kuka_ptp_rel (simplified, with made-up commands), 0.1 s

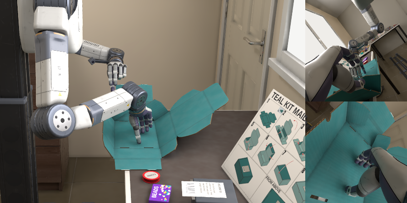R joints -2 31 -39 116 42 -59 -48, 336 -60 18, 18 0 -98, 9 100 2, 66, tips 15 5 124, 19 85 126, 4 87 125, -13 88 122, -28 90 109. L joints -32 40 0 113 122 -72 -102, 240 161 129, 2 -73 -69, -1 69 -73, 43, tips 15 -19 124, 24 -77 125, 6 -78 125, -10 -40 62, -21 -39 56. Torso joints 768. Base. Camera 240 -1583 720, 9 93 -35, 100 -8 3

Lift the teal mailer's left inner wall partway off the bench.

R: PTP_REL {A1 -1.50, A2 0.52, A3 0.21, A4 1.19, A5 -1.86, A6 1.96, A7 -0.20}
R: GRIP(54.5)
R: SET_thumb({thumb_x 0.0, thumb_y 6.0, thumb_z -0.2})
R: SET_index({index_x 0.3, index_y -3.7, index_z -0.1})
R: SET_middle({middle_x 0.0, middle_y -2.6, middle_z 0.0})
R: SET_ring({ring_x -0.1, ring_y -1.8, ring_z 0.0})
R: SET_little({little_x 0.1, little_y -1.5, little_z 0.0})
L: PTP_REL {A1 -0.33, A2 1.53, A3 -1.01, A4 4.40, A5 -5.75, A6 4.62, A7 5.02}
L: GRIP(48.7)
